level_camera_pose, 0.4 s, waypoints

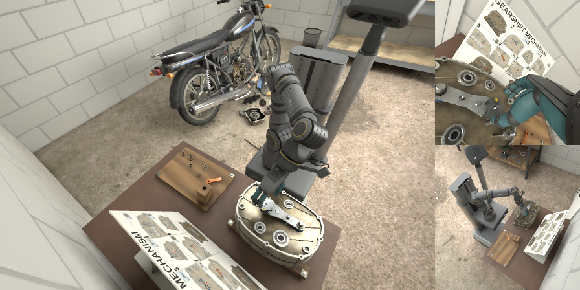R 114 541 287, -2 100 -3, -86 -3 -51, 49, tips 12 8 105, 18 70 105, 3 69 105. Base. Camera 695, -4 73 68, 100 6 0
R528635322498600497414497449049t500500500i500500500m500500500 B500500500

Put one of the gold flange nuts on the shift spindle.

R529633322498600497414497450050t500498500i499503501m500496499
